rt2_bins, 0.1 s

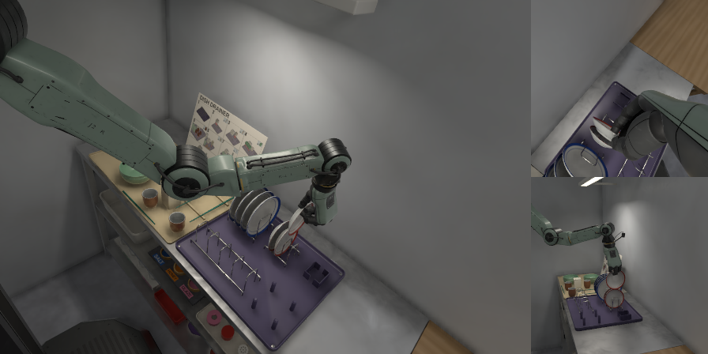R 686 -261 1070, 5 64 -77, 15 -76 -63, 0, tips 19 46 148, 30 64 149, 8 65 149, -13 52 68. Base. Camera 60 -622 1729, 59 51 -63, 74 -65 16

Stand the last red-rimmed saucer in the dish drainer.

0 128 129 122 126 127 127 255 128 128 128 128 128 128 128 128 128 128 128 128 128 128 128
